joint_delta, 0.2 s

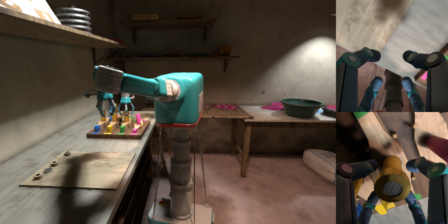R joints 79 27 -64 95 -98 97 141, 426 -39 138, 0 1 -100, -50 87 0, 56, tips 0 -35 123, 35 0 123, 0 35 123, -35 0 123. L joints 79 89 -62 128 -72 91 55, 343 330 239, -1 0 -100, 100 -4 -1, 45, tips 0 29 124, 30 0 123, 0 -29 123, -30 0 123. Torso joints 472. Base. Camera -246 1202 499, 26 -93 -25, -96 -27 -1

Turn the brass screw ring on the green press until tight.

R505502496502502499433500t500500500i499500500m500500500r500500500 L500500500500500500500499i500500500m500500500r500500500 B500500500
